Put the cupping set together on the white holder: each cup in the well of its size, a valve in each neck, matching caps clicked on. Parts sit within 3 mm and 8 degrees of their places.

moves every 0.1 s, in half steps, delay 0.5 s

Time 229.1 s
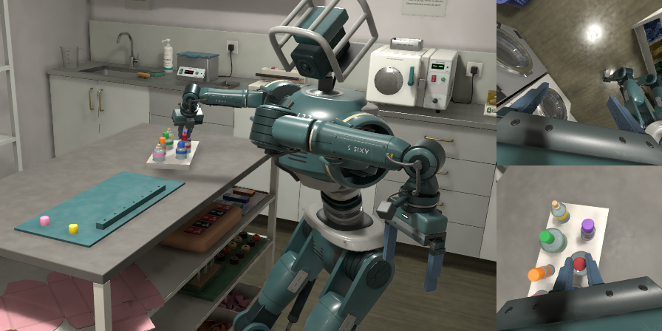C518 R441656795481586546592500538022e526609758 L578628486500600501461500592110e515573528

R502522500
R502510500
R502500500
R502492500
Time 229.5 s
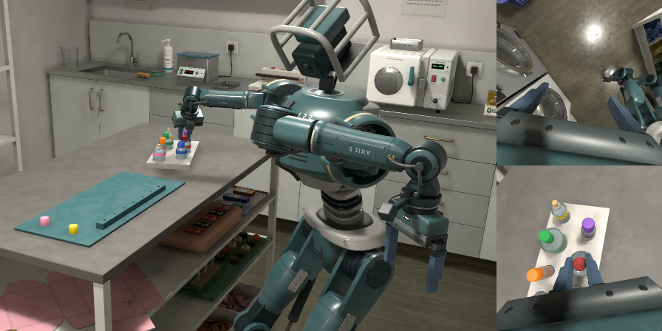C518 R441657795479585548592501538022e526610758 L578629486500600501461499592110e515572528

R500490500
R500492498
hold
hold
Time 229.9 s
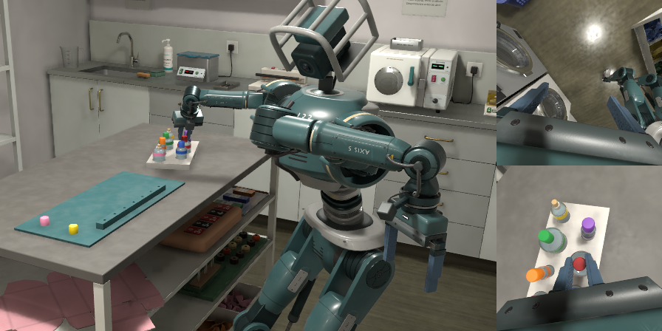C518 R441657795480586547592500538022e526610758 L578629486500600501461500592110e515573528

hold
R502506500
R502512500
R500510500
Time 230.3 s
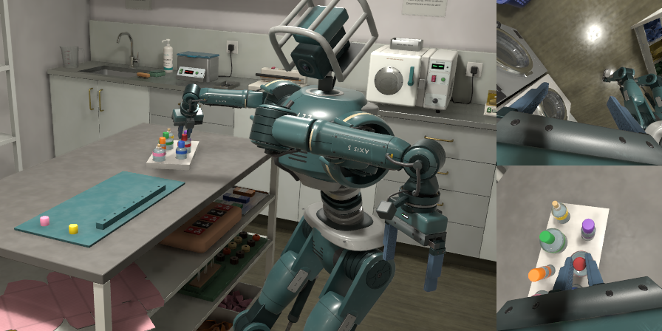C518 R441656795480586547592500538022e526609758 L578628486500600501461500592110e515573528

R500504498
hold
hold
R502502500498500500517
hold
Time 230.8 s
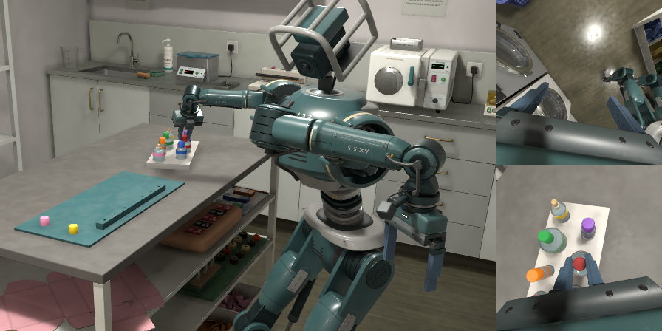C518 R441657795480586546592501538022e526609758 L578628486500600501461500592110e515572528

R500502500
R498500500500500500500
hold
hold
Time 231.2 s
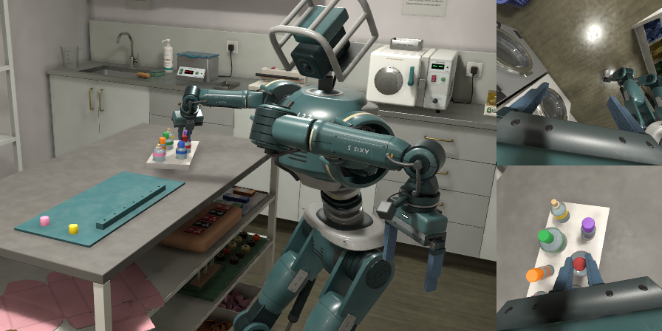C518 R441657795480586547592500538022e526609758 L578628486500600501461500592110e515573528

hold
hold
R500484498
R497468493500498500500e498504500
R485464469500492500500
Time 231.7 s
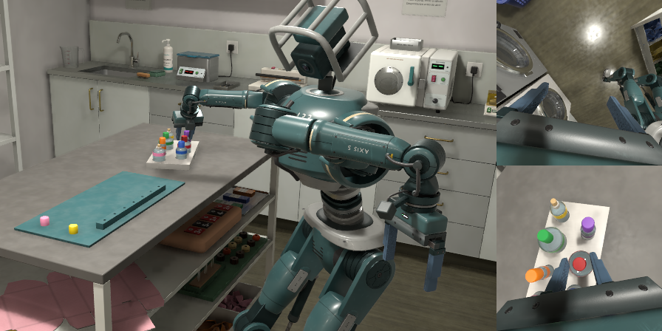C518 R441657795481586546592500538039e526609758 L578628486500600501461500592110e515573528

R471468441500484502500
R459476416502478502500
R453486405502476502500
R449494401502474502500e470498499
R452496399502474502500
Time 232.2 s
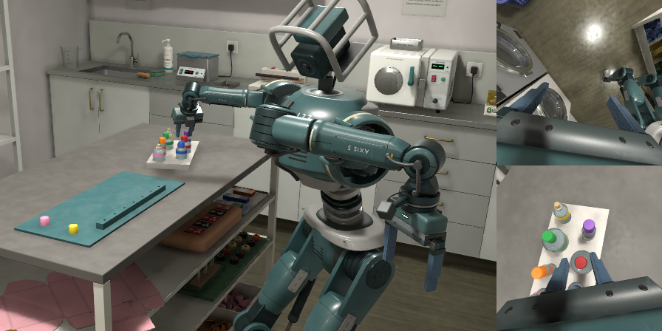C518 R440653793480586546592500539039e526609758 L578628486500600501461500592110e515573528

R450496399501474504500
R450500399500474502500
R450500399500474502500
R452498399499472504500
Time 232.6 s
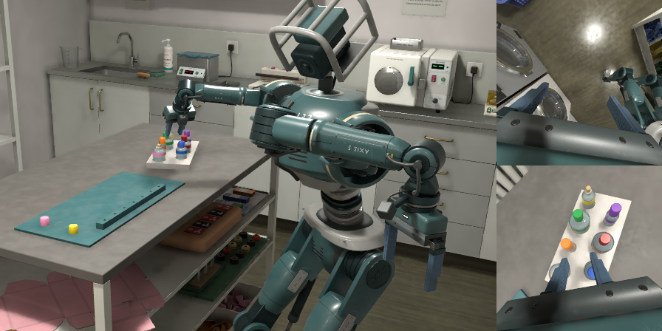C518 R432648775471586543584501554039e523608758 L578628486500600500461500592110e515573528

R452500399501472504500
R452500397502474502500
R450498397500474502500
R452498397500474502500
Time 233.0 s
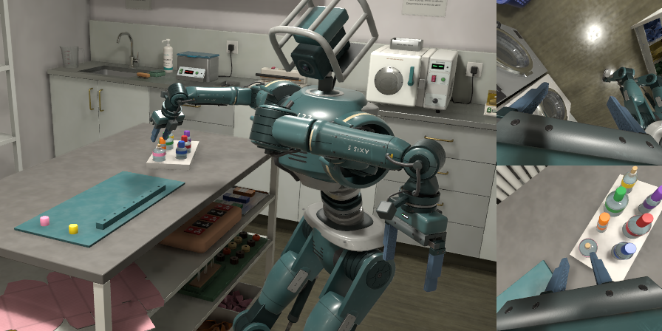C518 R421648753462585537573502569039e514606758 L578628486500600500461500592110e515573528

R452498397501474504500
R452498397501474504500
R452500397499472504500
R452498397500472502500e436478457
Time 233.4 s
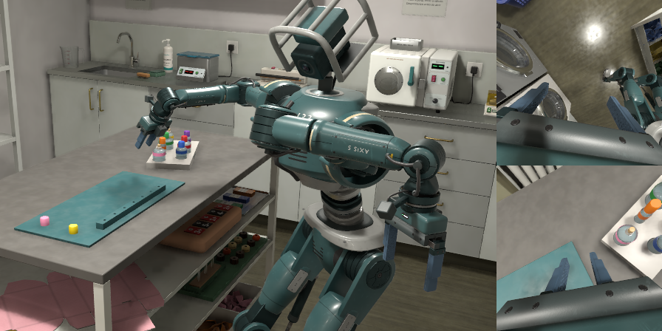C518 R411648731454584530557503582039e502602755 L578628486500600500461500592110e515573528

R454498397502474502500e435474451
R452498397501474504500e439478450
R454500397501474504500e440486444
R454498397500474502500e443488440
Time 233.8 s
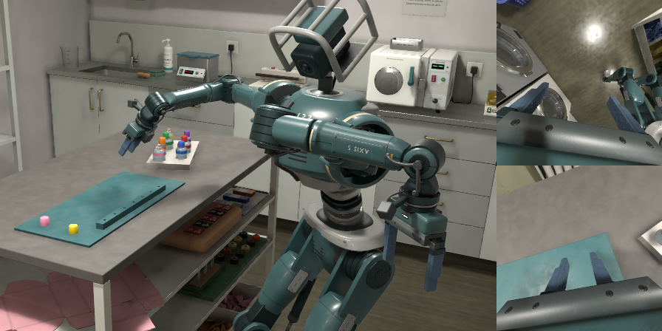C518 R401648709447582521540503591039e487598749 L578628486500600501461500592110e515573528

R454498397500474502500e448486437
R454500397501472504500
R454498395501472504500
R456498396502474502500
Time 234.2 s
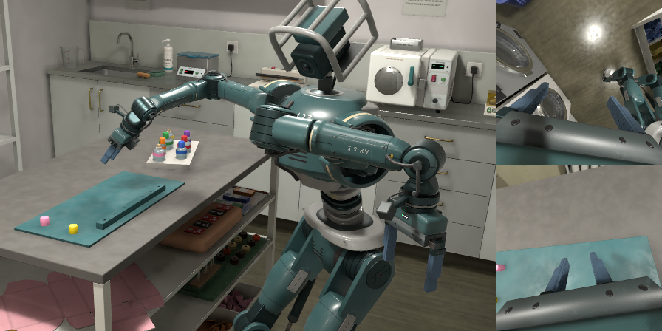C518 R391648687442581510521503598039e473593739 L578628486500600501461500592110e515573528

R456500398502474502500
R456504398499474504500
R458508400499474504500
R461516406502476502500
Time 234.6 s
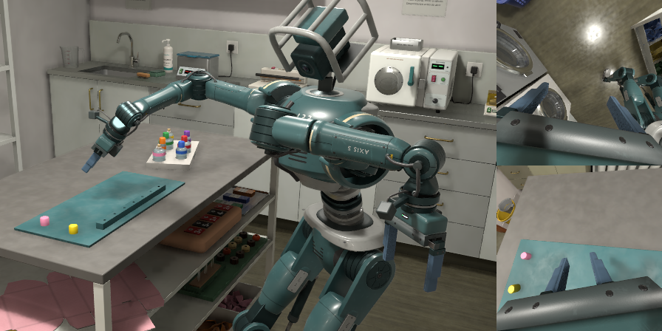C518 R381648665440580499502503600039e462591725 L578628486500600501461500592110e515573528

R465524417502478502500
R471530430500482502500
R478538448500486502500
R482544463500490502500
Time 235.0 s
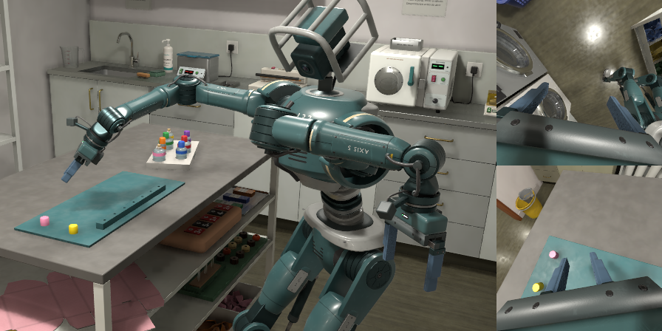C518 R372648643440579488483502598039e453591708 L578628486500600500461500592110e515573528

R489546478500494502500
R494542487500496502500
R497530495
R500518500
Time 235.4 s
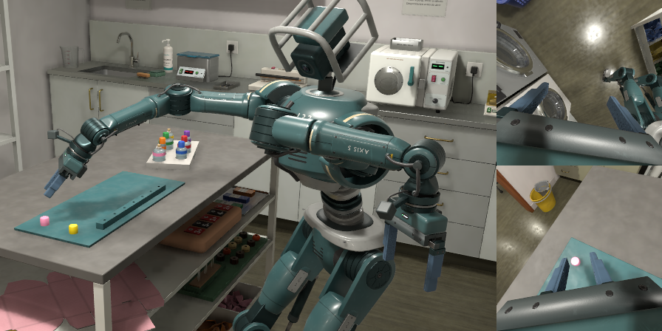C518 R365654625441578479468501595039e448596692 L578628486500600500461500592110e515573528

hold
R500504500
R500502500
hold
